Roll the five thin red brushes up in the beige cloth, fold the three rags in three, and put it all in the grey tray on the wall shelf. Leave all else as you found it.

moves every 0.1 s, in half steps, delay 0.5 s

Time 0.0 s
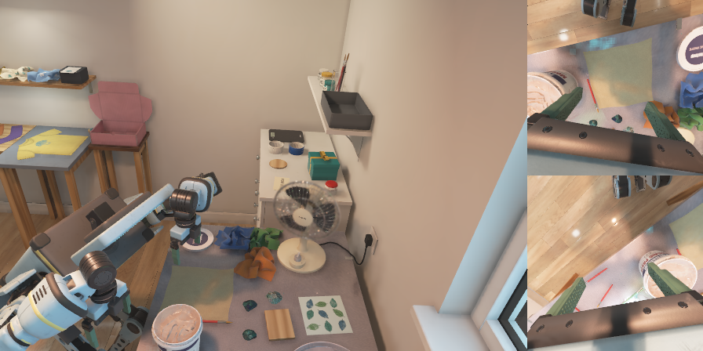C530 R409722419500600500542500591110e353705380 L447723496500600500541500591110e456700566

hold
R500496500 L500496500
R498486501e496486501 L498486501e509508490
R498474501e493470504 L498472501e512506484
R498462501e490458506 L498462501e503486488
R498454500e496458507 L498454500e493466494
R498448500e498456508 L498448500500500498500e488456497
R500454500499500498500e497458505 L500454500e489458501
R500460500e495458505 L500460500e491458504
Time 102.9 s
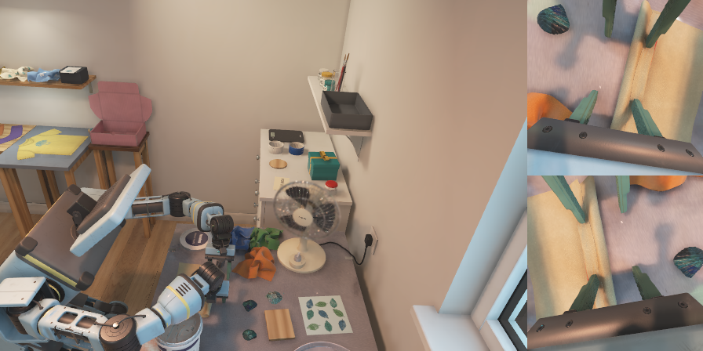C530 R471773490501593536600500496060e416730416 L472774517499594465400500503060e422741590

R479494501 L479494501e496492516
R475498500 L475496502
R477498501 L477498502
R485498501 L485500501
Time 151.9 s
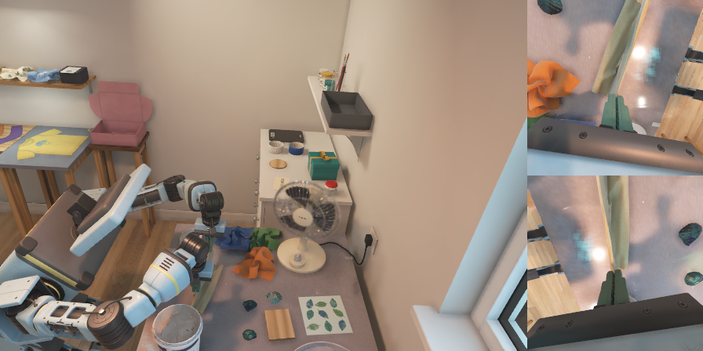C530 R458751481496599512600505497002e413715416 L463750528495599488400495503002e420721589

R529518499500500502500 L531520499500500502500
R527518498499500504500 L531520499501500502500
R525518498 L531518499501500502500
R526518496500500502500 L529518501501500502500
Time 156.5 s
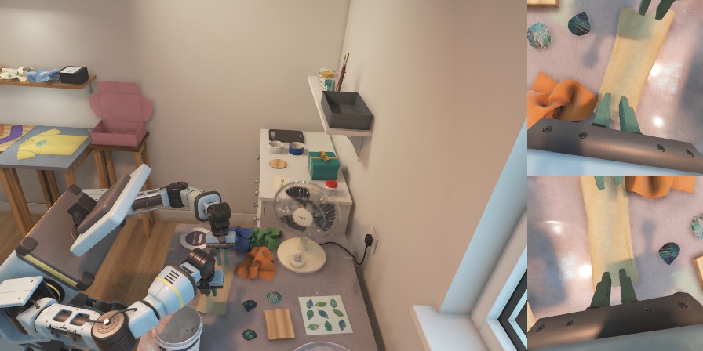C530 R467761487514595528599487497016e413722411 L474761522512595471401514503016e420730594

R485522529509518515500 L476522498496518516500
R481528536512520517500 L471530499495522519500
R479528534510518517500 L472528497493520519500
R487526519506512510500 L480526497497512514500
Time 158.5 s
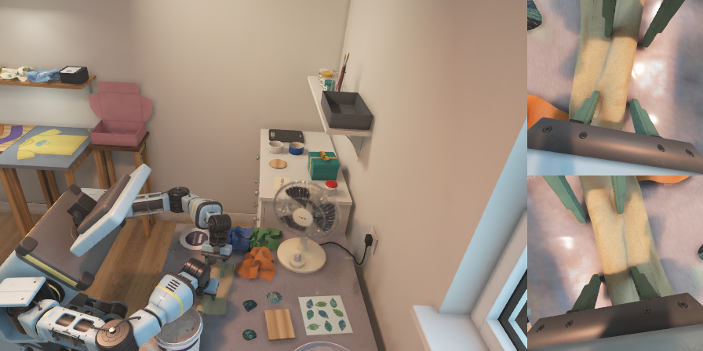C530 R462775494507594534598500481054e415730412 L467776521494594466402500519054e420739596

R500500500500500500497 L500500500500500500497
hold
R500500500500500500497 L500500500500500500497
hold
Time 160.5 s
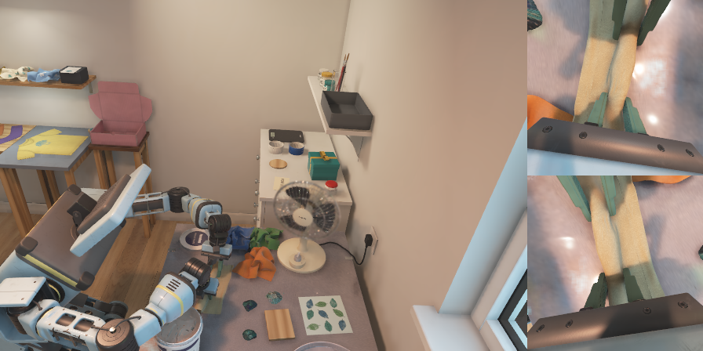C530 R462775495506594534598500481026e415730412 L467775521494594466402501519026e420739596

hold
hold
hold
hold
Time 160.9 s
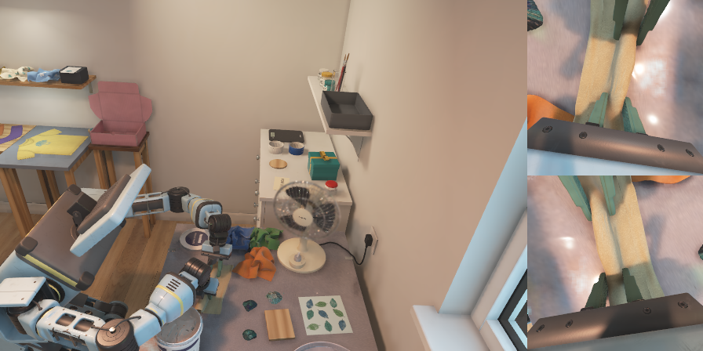C530 R462775495506594534598500481026e415730412 L467775521494594466402501519026e420739596

hold
hold
hold
hold
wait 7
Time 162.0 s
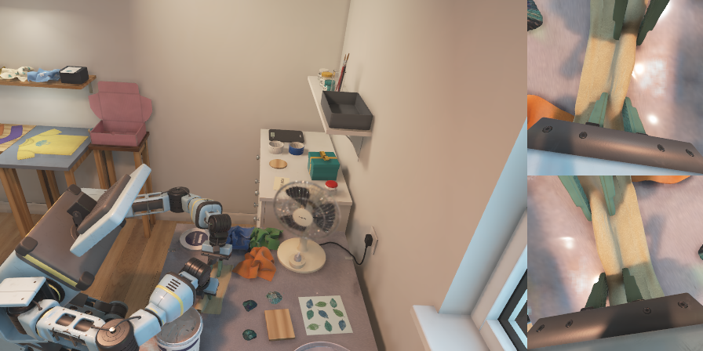C530 R462775495506594534598500481026e415730412 L467775521494594466402501519026e420739596

hold
hold
hold
hold
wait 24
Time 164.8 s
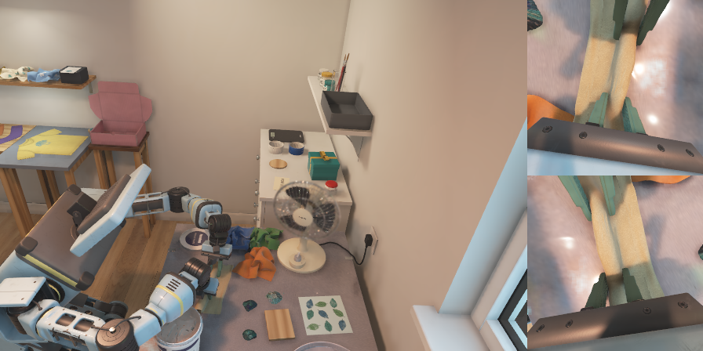C530 R462775495506594534598500481026e415730412 L467775521494594466402501519026e420739596

R500496500500500500497 L500496500500500502497
R500490500 L500492500
R500488500e498488500 L500488500500500500500
R500486500500500498500e498486500 L498486500500500498500
R500482500499498489500 L496482499499498489500
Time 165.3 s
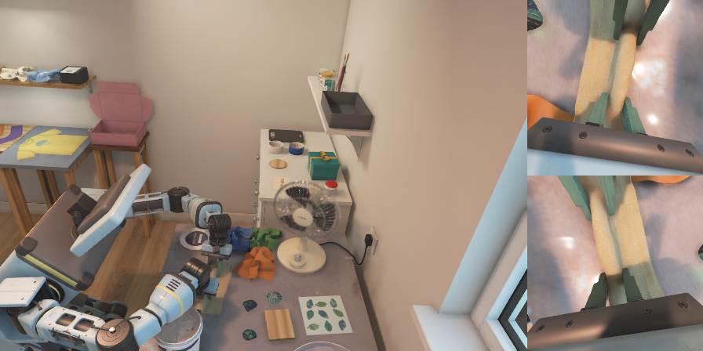C530 R462775495506594534598500481026e415730412 L467775521494594466402501519026e420739596

R498478500498496481500 L494478499497496481500
R496476501497494479500 L494476501495496478500
R498476501497494479500 L494476501495496478500
R498476501496496476500 L494476501498496477500
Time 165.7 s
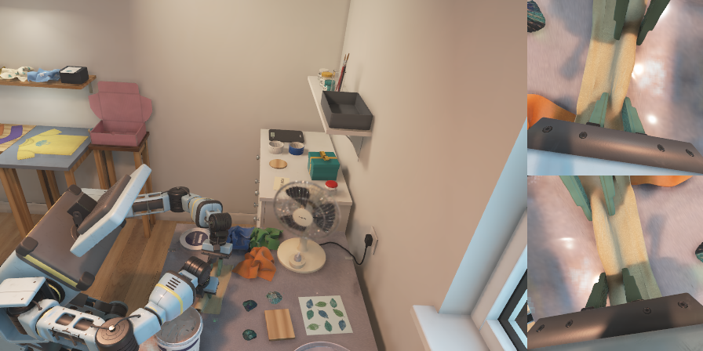C530 R462773495507594534598500481026e415728412 L467773521494594466402500519025e420738596

R498476501496496476500 L494478499498496477500
R498476501497494472500 L494478499497496472500
R496480501496494468500 L494480499496496468500
R496480501497494464500 L494480501495496464500
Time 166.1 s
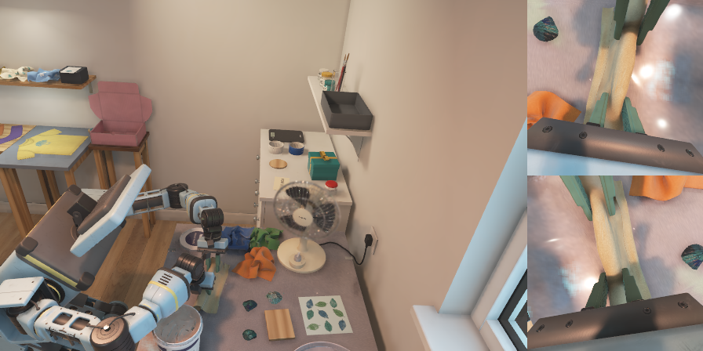C530 R461768494520593533598485485026e413724410 L466768521509592463402516515025e418737602

R495480503497494464500e485480484 L494480501495496464500e479492534
R496480501497494464500 L494478501494496466500
R496480501496496466500 L492478498496496466500
R498486501497496468500 L494486499497496468500
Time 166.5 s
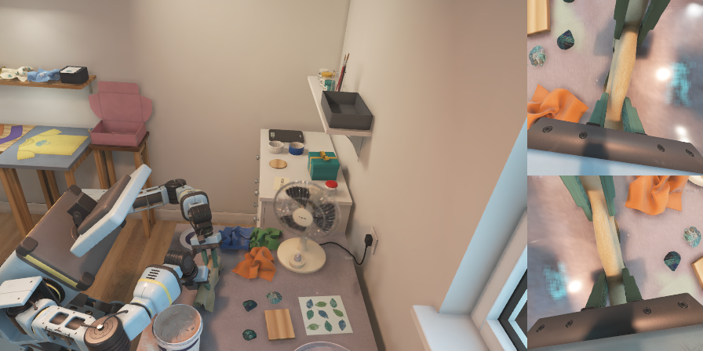C530 R461763494538588530593464488026e410720407 L464764521529588462407536512025e415735608

R500490502499496471500 L498492500497496470500
R500494502498496473500 L499494498497496472500
R500494502498496473500 L499494498498498473500
R500494502498494473500 L499494498498498473500
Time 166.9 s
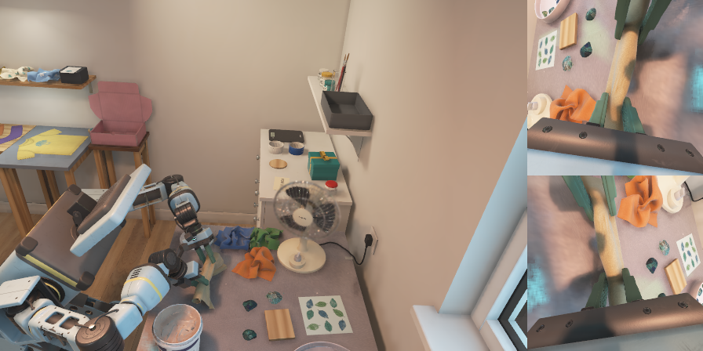C530 R460758494559575530580441493026e408717404 L463759521552575461420559507025e411734614

R500494502498494473500e499504498 L496494499498496473500
R500494502498496473500 L496494499497496472500
R500492502498496473500 L499492498498498473500
R500498502498498483500 L499496498500498484500
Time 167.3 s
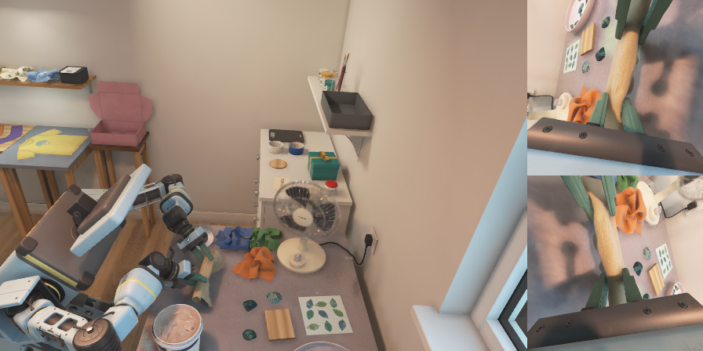C530 R460756494573562530566425495026e407718402 L462757521568562461434575504025e409736617

L500500498499500494500
hold
hold
hold
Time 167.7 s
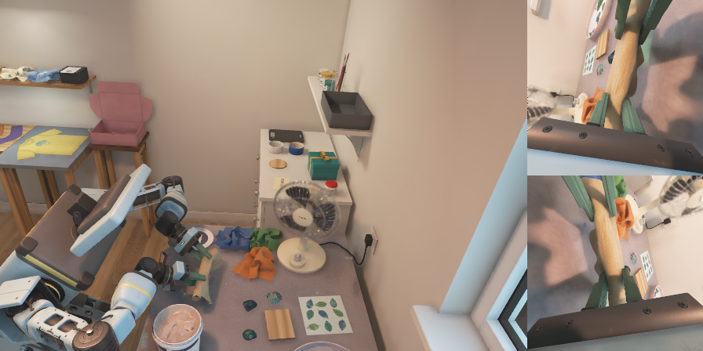C530 R460755494583546532549413498025e407720401 L461756522580546462451587502025e408740618

hold
hold
hold
hold
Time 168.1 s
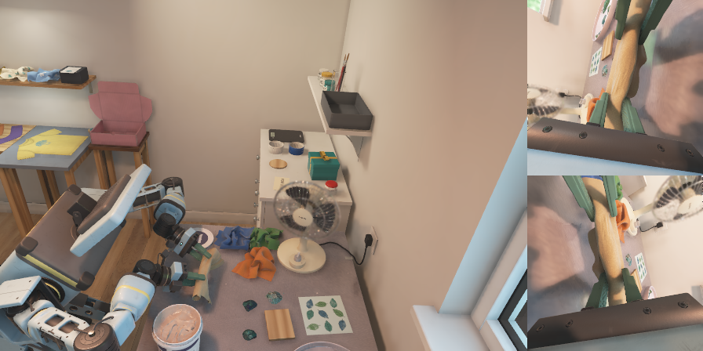C530 R459755494584544532547412499025e407720401 L461755522582544462454589502025e408741618

hold
hold
hold
hold
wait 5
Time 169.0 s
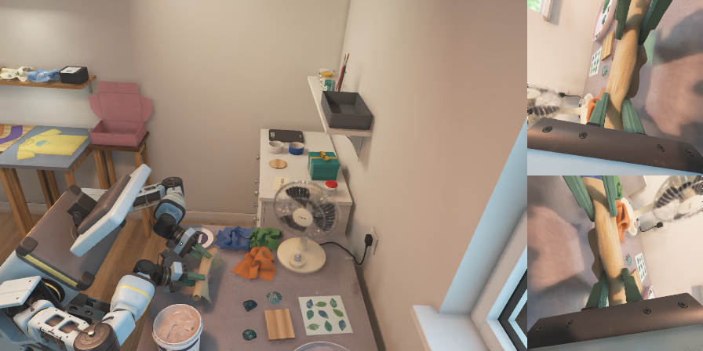C530 R459755494584544532547412499025e407720401 L461755522582544462454589502025e408741618

hold
hold
hold
hold
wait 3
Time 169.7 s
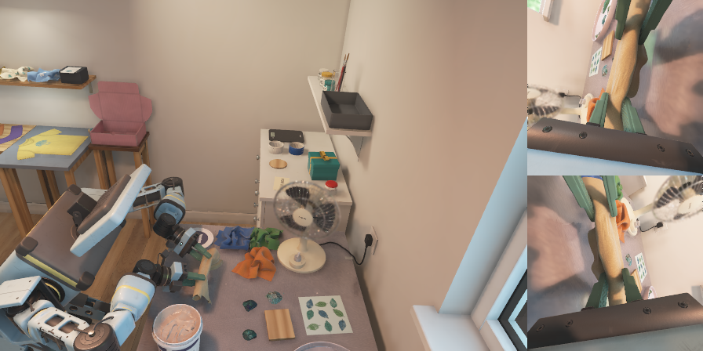C530 R459755494584544532547412499025e407720401 L461755522582544462454589502025e408741618

hold
hold
hold
R498508501 L497510497
R493516502 L492518498
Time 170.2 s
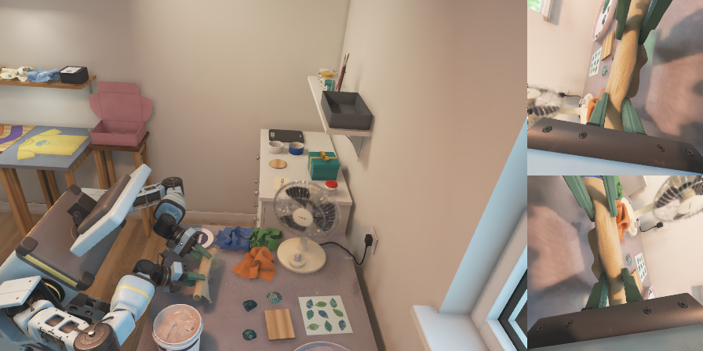C530 R459755494584544532547412499025e407720401 L461755522582544462454589502025e408741618

R491522502 L492522498e500506502
R494522501 L494522499
R504522501 L502522499
R515522499 L513522499
R518522500 L519522498
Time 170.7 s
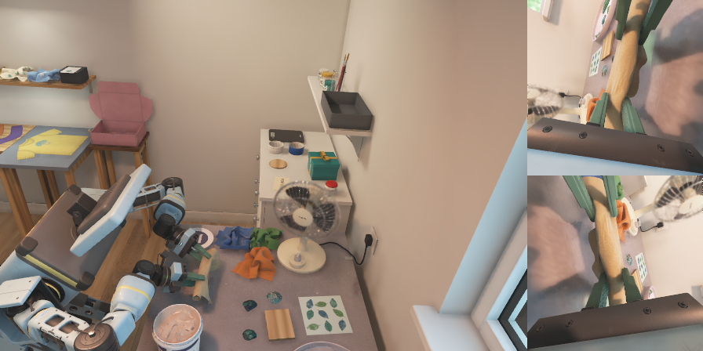C530 R459756494584544532547412499025e407721401 L461757522582543462454589501025e408742618

R519520498 L519520498
R518516500 L519516498
R516514500 L516514500
R514512501 L515514499
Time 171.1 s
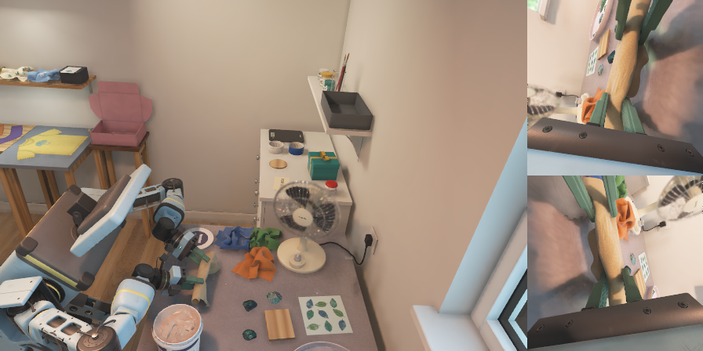C530 R459760495584544532547412499025e408724401 L461761522582543462454589501025e408744618

R513510499e501502502 L513512499
R508506500e500496500 L509508498
L502502499
hold
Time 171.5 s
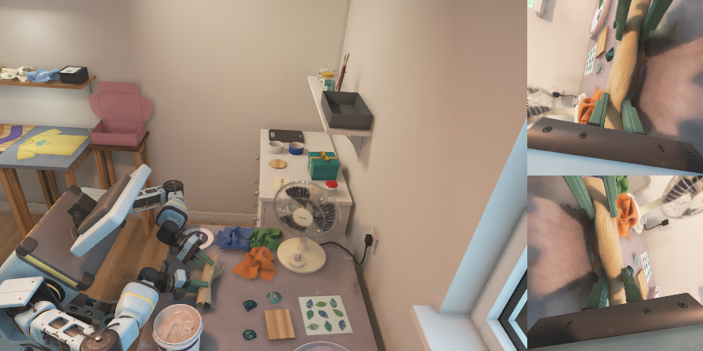C530 R463764494584544532547412499025e409727401 L465765521582544462453588502025e408746618

hold
L500500500500500500513
hold
R500500500500500500497
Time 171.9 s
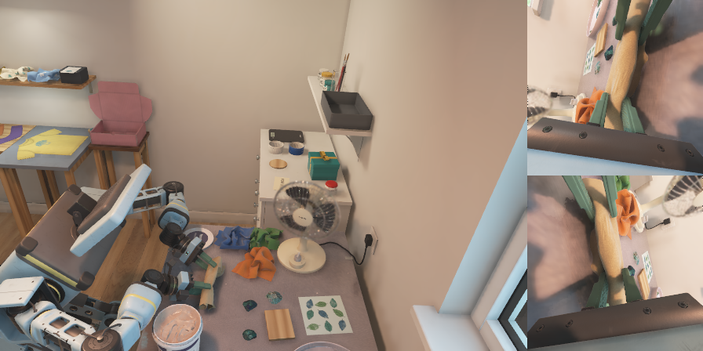C530 R465765494584544532547412499025e409727401 L466766521582544462453588502025e409747617

hold
R500500500500500500497
hold
R500500500500500500497
hold
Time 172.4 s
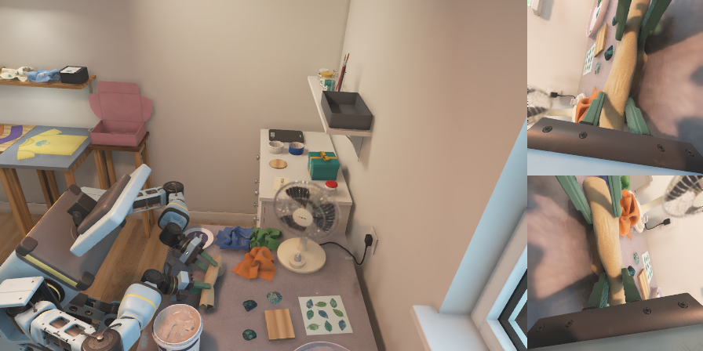C530 R465765495584544532547412499024e409727402 L466766521582544462453588502038e409747617

R500502500500500500497
hold
R500500500500500500497
hold
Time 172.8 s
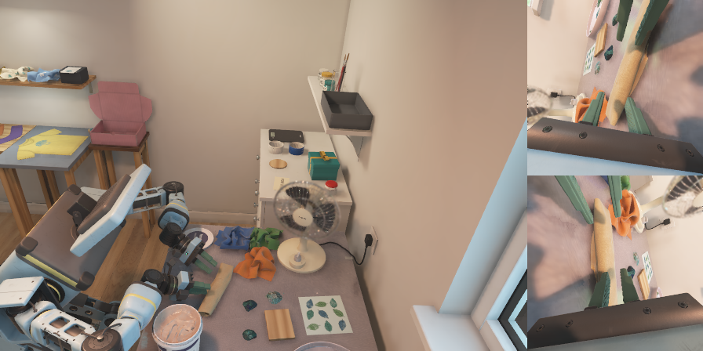C530 R465765495584544532547412499017e409727402 L466766521582544462453588502038e409747617

R500500500500500500497
hold
R500500500500500500497
R498496500501502506495 L500496500501502506500
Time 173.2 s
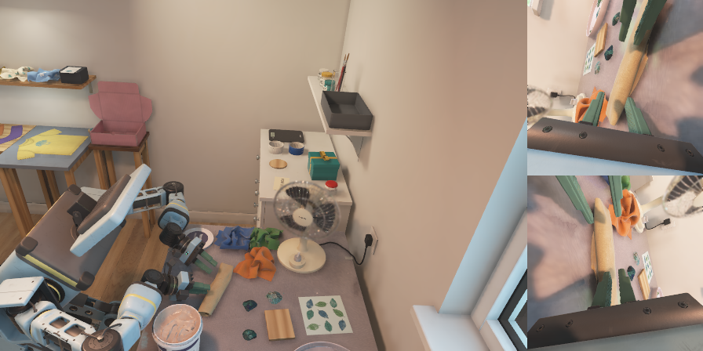C530 R465766494584544532547412499011e409727402 L466766521582544462453588502038e409747617

R494486499502504517500 L500488502502504517500
R492478498502506523500 L500480502502504523500
R490478498502506525500 L500478502502506527500
R490480498502506527500 L500478502502506527500
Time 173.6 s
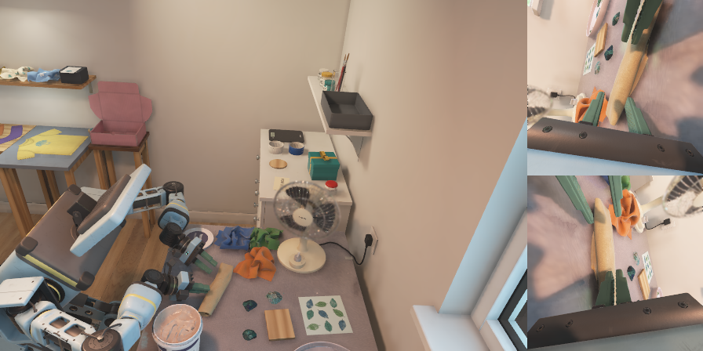C530 R465766494584544532547412499000e409727402 L466766521582544462453588502038e409747617

R490478498502506527500 L499478504502506527500
R492482498501504521500 L498482501501506521500
L498490500
R500500500
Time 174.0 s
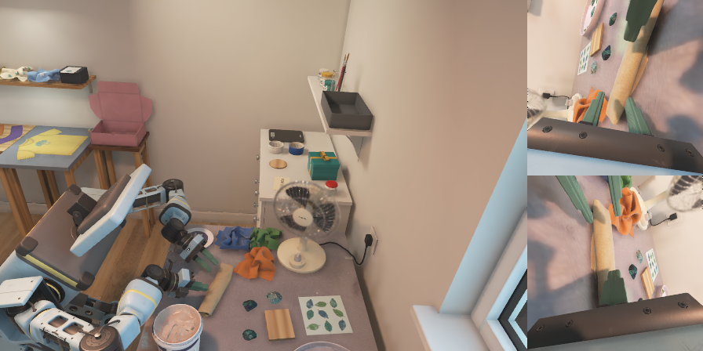C530 R463762494579554530558418496000e408722402 L466764521574554461443582504038e409741617

hold
hold
R505504497503504513540e499492504 L507504498503502513540
R510508494504508524540 L514510493506506526500
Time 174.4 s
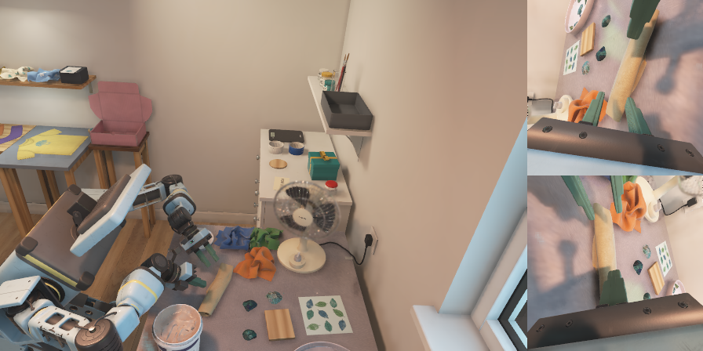C530 R461758494569566528570429493000e408718403 L466759522563566458430571507038e409736617

R512508493505508530540 L517510490505508530500
R510510494507508531540 L516510492505508530500
R510508494507508531540 L516508492507508531500e519484466
R510508494505506530530 L515508491507508529500
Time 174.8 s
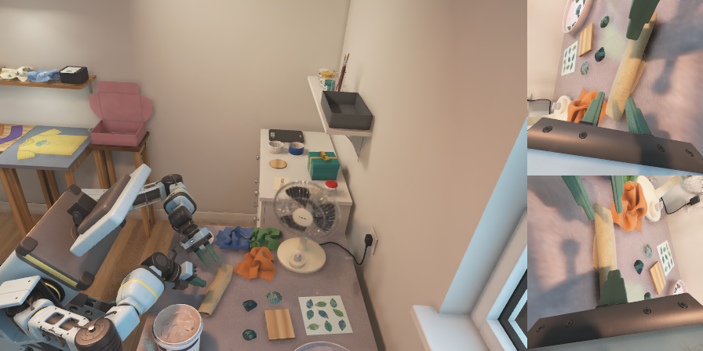C530 R462759494567569528573432492005e408717403 L466760522560569459427568508044e410736616

R512508495505506528500 L515506491505506528500
R512506495507508529500 L515508491505506530500
R510506494507508531500 L516508492505508530500
R510508494505508530500 L516506492507508529500
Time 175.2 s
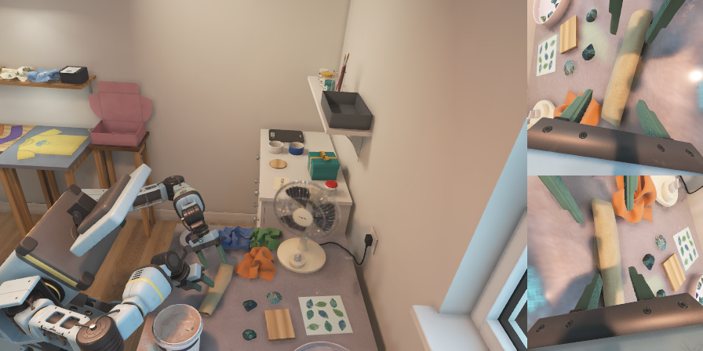C530 R464761492552581528585450484062e409718405 L470762520540582459415550515078e414733609

R509508496505508528500 L514506493507506529500
R509508496505508528500 L512508493505506528500
R505518497504504524500 L507518496504504524500
R502528499504502516500 L502530499504502517500
